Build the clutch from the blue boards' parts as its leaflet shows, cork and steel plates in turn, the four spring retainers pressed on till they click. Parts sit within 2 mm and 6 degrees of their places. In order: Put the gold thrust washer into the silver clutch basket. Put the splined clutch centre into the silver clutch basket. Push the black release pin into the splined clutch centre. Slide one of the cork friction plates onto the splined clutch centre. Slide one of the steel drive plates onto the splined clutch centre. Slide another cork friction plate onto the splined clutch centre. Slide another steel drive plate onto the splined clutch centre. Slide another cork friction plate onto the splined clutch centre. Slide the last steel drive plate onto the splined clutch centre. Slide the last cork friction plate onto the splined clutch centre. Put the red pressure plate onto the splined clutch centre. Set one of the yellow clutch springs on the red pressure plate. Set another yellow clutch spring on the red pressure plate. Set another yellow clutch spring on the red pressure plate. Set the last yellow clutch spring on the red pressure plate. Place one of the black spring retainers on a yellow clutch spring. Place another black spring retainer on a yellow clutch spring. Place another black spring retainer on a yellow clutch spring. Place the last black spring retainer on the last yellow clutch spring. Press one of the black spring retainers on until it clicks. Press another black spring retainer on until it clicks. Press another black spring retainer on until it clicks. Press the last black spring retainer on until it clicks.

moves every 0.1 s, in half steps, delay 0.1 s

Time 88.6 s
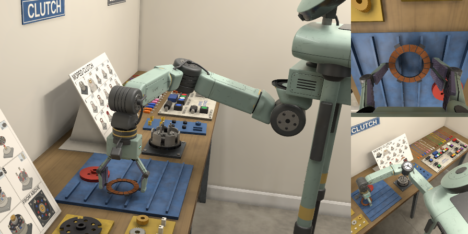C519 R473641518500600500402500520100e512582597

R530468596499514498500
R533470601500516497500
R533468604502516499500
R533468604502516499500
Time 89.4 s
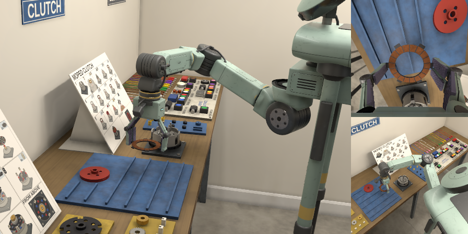C519 R487627561500600499409500542100e532575636

R533470604502516499500
R533476604502516499500
R533484604502516499500
R534492606500516497500e589496553
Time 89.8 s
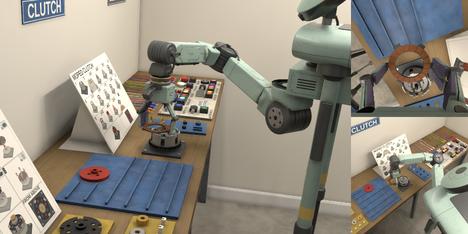C519 R493622581499600500414500551100e549575651

R534498606500514497500e589500547
R528514587500514500500e573512537
R516536552500512500500e544520526
R505546524502508499500
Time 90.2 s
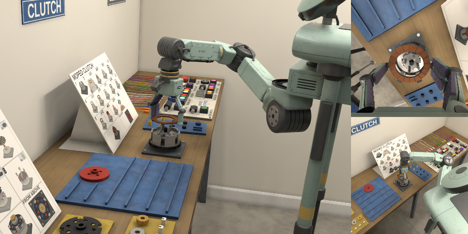C519 R501623604500600499421500562100e567576662

R502538509502504499500
R501524502
R500508500500502500500
hold
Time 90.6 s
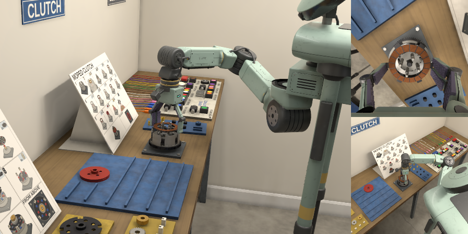C519 R501630606501600500423501564100e569580664

hold
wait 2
R500506500
R500514500500498500500
R500518500
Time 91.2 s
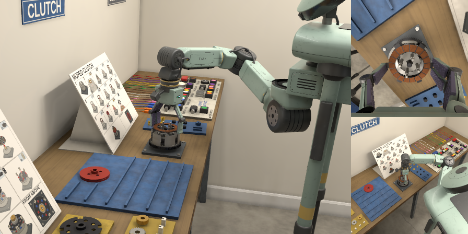C519 R501631606501600500423501564100e569580664

R500518500
R500516500
R499514498
hold
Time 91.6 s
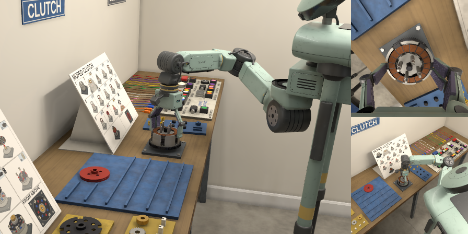C519 R501635606501600500423501564100e569582664

R500502500
hold
hold
R500500500500500500510
R500500500500500500505
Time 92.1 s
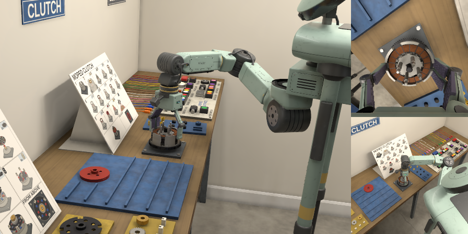C519 R501635606501600500423501564100e569582664

hold
hold
R500492500
R500478500
